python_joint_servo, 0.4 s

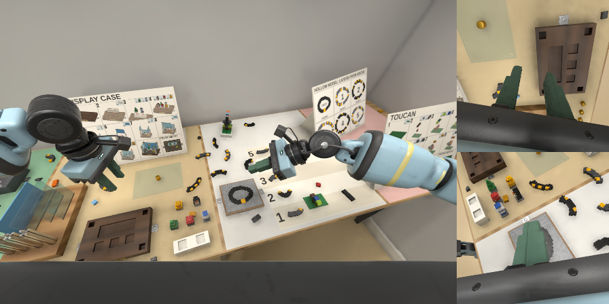R joints 87 51 -83 110 -73 42 -43, 452 -78 170, 5 79 -61, 100 -7 -1, 0. L joints 105 68 -87 123 89 -91 -39, 393 317 199, 0 0 -100, -100 6 0, 30. Torso joints 470. Base. Head 0 48. Camera 150 0 587, 67 0 -74, 0 -100 0
right.servo_j([1.522, 0.882, -1.451, 1.918, -1.267, 0.725, -0.750])
right.gripper.move(0.000)
left.servo_j([1.840, 1.188, -1.522, 2.143, 1.561, -1.589, -0.681])
left.gripper.move(0.030)
torso.move(0.470)
base.move(0.000, 0.000, 0.000)
head.move(-0.001, 0.837)

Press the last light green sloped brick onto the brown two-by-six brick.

right.servo_j([1.519, 0.880, -1.448, 1.911, -1.258, 0.732, -0.764])
left.servo_j([1.808, 1.424, -1.483, 2.067, 1.565, -1.592, -0.993])
